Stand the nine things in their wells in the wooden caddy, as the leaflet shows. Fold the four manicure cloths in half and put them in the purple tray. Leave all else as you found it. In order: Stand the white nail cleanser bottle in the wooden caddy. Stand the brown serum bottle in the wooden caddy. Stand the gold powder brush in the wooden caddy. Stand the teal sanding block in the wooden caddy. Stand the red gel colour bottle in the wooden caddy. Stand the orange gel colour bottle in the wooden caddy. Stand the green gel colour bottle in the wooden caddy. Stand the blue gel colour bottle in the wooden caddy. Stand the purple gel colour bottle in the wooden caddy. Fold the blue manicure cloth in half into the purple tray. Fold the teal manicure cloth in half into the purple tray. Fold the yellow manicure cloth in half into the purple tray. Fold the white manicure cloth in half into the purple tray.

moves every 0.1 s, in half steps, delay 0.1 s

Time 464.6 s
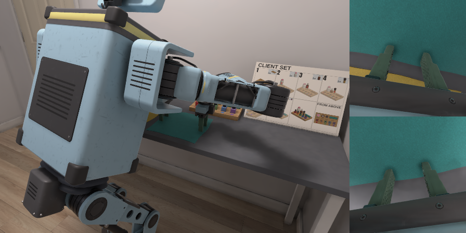C527 R534629468500600500545500589046e573565403 L485629492500600500455500411047e424570540

R500506500 L500504500
L500504500
R500502500 L500504500
R500504500 L500504500
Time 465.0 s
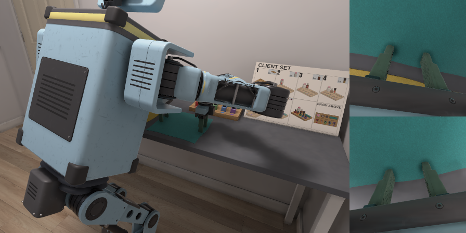C527 R534630469500600500545500589046e573566403 L485630492500600500455500411047e424571540

hold
hold
R500504500500500500497 L500504500500500500497
hold
L499504502500500500497
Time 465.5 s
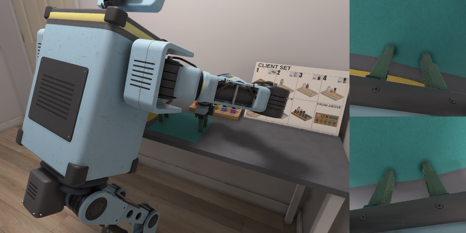C527 R534630469500600500545500589046e573566403 L485630492500600500455500411044e424571540

R500504500500500500497
L499504502500500500497
R500504500500500500497
L499504502500500500497
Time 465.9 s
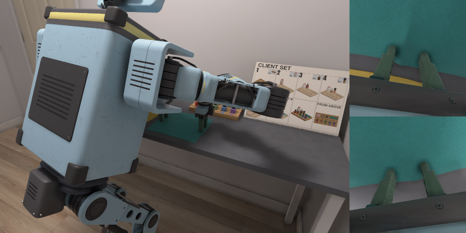C527 R533630468500600500545500589042e573566403 L485630492500600500455500411040e424571540

R502504501499500502497
L500504500500500500497
R500504500500500500497
L500504500500500500497
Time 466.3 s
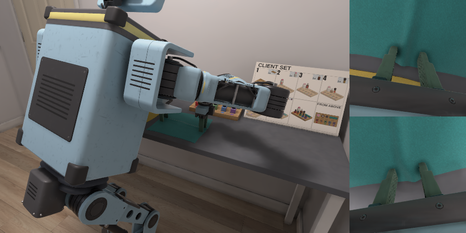C527 R534630468500600500545500589037e573566403 L485630492500600500455500411035e424571540

R500504500500500500497
L499504502500500500497
R500504500500502500497
L499504502500500500497
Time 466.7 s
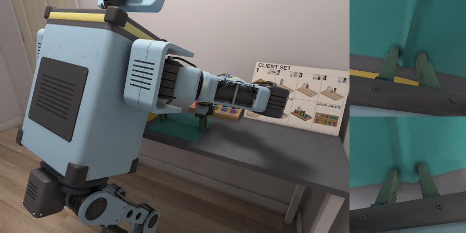C527 R534630469500600500545500589030e573566403 L485630492500600500454500411030e424571540

R500504500500500500497
L500504500500500500497
R500504500500500500497
L499504502500500500497
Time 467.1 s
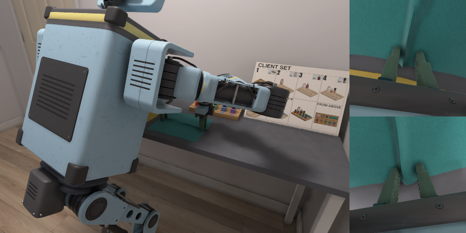C527 R533630468500600500545500589028e573566403 L485630492500600500454500411026e424571540

R500504500499500502497
L500504500500500500497
R502504501500500500497
L500504500500500500497
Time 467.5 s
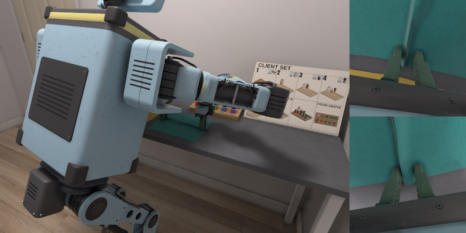C527 R533630469500600500545500589021e573566403 L485630492500600500454500411021e424571540

R500504500500500500497
L499504502500500500497
R501504498500500500497
L499504502500500500497
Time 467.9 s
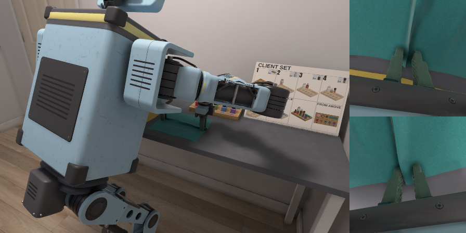C527 R534630469500600500545500589018e573566403 L485630492500600500454500411016e424571540

R500504500500500500497
L500504500499500502497
R502504501500500500497
L499504502500500500497
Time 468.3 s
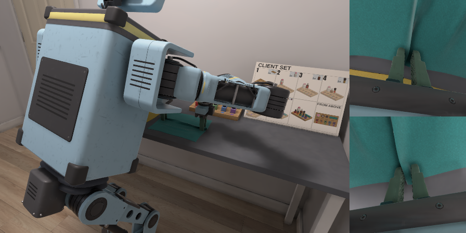C527 R533630468500600500545500589012e573566403 L485630492500600500454500411012e424571540

R502504501500500500497
L500504500500498500497
hold
L498504499500500500497
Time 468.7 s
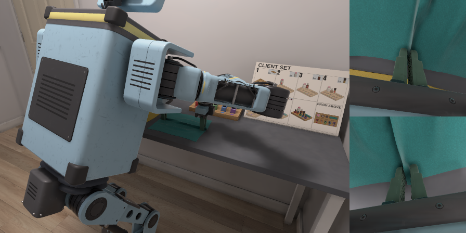C527 R533630469500600500545500589011e573566403 L485630492500600500455500411004e424571540

hold
hold
hold
hold
L499504498499500502507
